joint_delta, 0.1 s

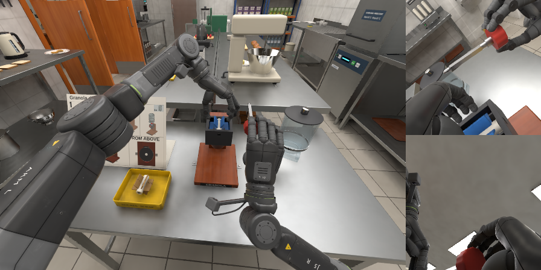R joints 31 27 -55 127 -85 -60 81, 473 -85 305, 100 -3 8, -8 1 100, 34, tips 14 22 124, 21 71 125, 4 71 125, -12 64 122, -28 66 109. L joints 100 5 -70 35 112 -89 -61, 597 -2 258, -5 -4 -100, 9 100 -4, 56, tips 15 -11 124, 21 -80 125, 4 -86 125, -13 -78 121, -27 -79 109. Torso joints 242. Base. Head 5 34. Camera 126 6 561, 77 8 -63, 9 -100 -1

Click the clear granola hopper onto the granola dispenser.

R454467447488427476503485t504535488i499477493m501488496l500500500 L511573512595493499578492t500496500i500502500m500508501r500501500l500500500 B500500500
